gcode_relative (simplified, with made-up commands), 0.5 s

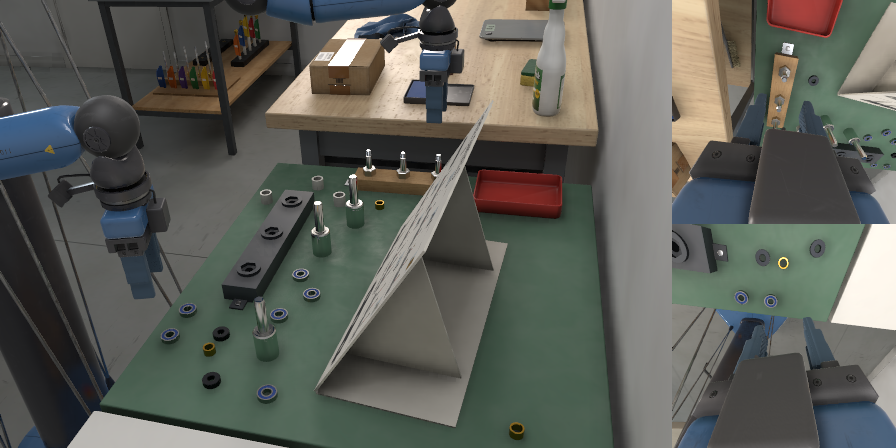R 284 -177 138, 0 -1 -100, 29 -96 1, 50. L 623 345 173, 0 0 -100, -5 -100 0, 46. Base. Camera 744 -810 669, -23 81 -54, 97 24 -7

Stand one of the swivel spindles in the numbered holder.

T1 G91 G1 X-7.3 Y21.7 Z-10.8 A0.0 B0.0 C0.8 S49.6
